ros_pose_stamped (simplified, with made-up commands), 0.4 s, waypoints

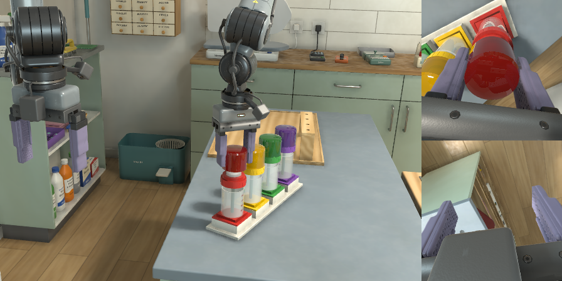R 369 -436 282, 0 0 -100, -94 -35 0, 94. L 446 -25 177, 0 0 -100, -51 -86 0, 54. Base. Camera 1056 -884 605, -58 74 -35, 78 63 2
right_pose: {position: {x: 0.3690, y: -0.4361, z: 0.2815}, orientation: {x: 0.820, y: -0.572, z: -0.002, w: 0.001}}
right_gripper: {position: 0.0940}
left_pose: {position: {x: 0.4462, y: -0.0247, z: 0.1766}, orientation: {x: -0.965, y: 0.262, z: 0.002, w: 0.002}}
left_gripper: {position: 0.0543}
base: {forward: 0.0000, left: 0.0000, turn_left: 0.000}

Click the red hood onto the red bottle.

right_pose: {position: {x: 0.3692, y: -0.4362, z: 0.2818}, orientation: {x: 0.820, y: -0.572, z: -0.002, w: 0.001}}
left_pose: {position: {x: 0.4458, y: -0.0246, z: 0.1508}, orientation: {x: -0.965, y: 0.262, z: -0.002, w: -0.001}}
left_gripper: {position: 0.0456}
base: {forward: 0.0000, left: 0.0002, turn_left: 0.000}
